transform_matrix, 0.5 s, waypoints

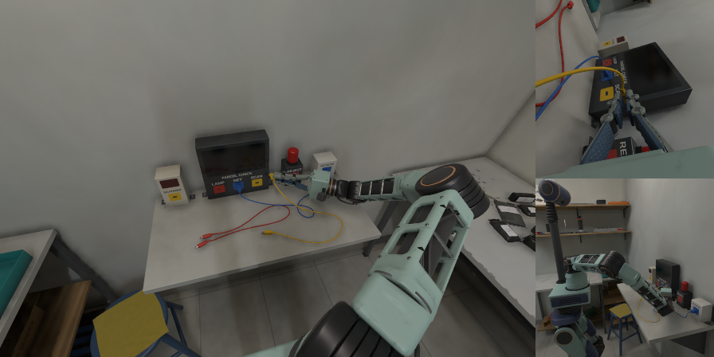R 609 -81 104, 51 86 -2, 1 2 100, 8. Base. Camera 1 115 682, 72 -18 -67, -24 -97 0
matrix: -0.860 0.015 0.510 0.609 0.510 0.016 0.860 -0.081 0.005 1.000 -0.021 0.104; gripper: 0.008
base: 0.000 0.000 0.000

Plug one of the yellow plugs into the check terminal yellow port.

matrix: -0.860 0.014 0.510 0.613 0.510 0.015 0.860 -0.046 0.004 1.000 -0.020 0.068; gripper: 0.000
